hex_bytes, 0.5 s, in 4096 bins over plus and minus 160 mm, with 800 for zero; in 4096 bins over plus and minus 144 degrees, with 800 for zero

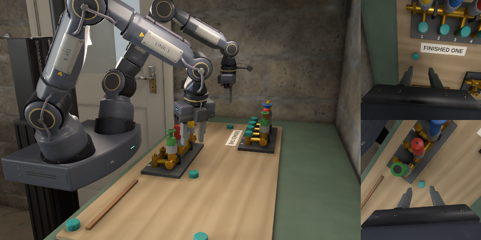R 27 314 891, -8 98 16, 91 0 42, 46. L 201 303 1347, 0 100 0, -32 0 -95, 40. Base. Camera 447, -1 27 96, 100 3 0

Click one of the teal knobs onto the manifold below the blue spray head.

73C814A9985A80C63A955800800800800800800A26800800800
